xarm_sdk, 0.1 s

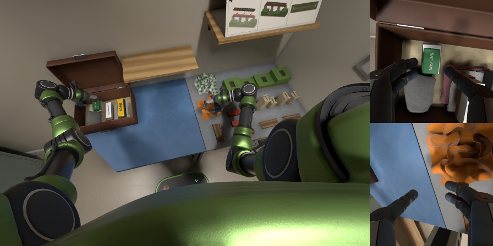R 488 -257 102, 13 48 -87, -22 -84 -50, 46, tips 0 -32 145, 12 31 147, -12 31 147. L 694 412 109, 28 0 -96, 2 -100 1, 46, tips 0 32 146, 12 -31 146, -12 -31 146. Base. Camera 92 -14 879, 40 -10 -91, -24 -97 0
right.set_servo_cartesian([488.3, -257.2, 102.3, -150.3, -0.2, -14.9])
right.set_gripper_position(313)
right.move_thumb(0.0, -32.1, 145.3)
right.move_index(11.5, 31.5, 146.9)
right.move_middle(-11.5, 31.4, 146.9)
left.set_servo_cartesian([693.7, 412.1, 109.2, 179.6, -16.3, 1.5])
left.set_gripper_position(313)
left.move_thumb(0.0, 32.5, 145.5)
left.move_index(11.5, -31.0, 146.4)
left.move_middle(-11.5, -31.0, 146.5)
base.move(0.0, 0.0, 0.0)

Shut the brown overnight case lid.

right.set_servo_cartesian([488.8, -257.1, 102.0, -150.2, -0.2, -14.9])
right.set_gripper_position(317)
right.move_thumb(0.0, -31.5, 145.3)
right.move_index(11.5, 31.0, 146.9)
right.move_middle(-11.5, 31.0, 146.9)
left.set_servo_cartesian([693.5, 412.6, 110.9, 179.6, -16.2, 1.5])
left.set_gripper_position(312)
left.move_thumb(0.0, 32.1, 145.6)
left.move_index(11.5, -30.5, 146.3)
left.move_middle(-11.5, -31.3, 146.5)
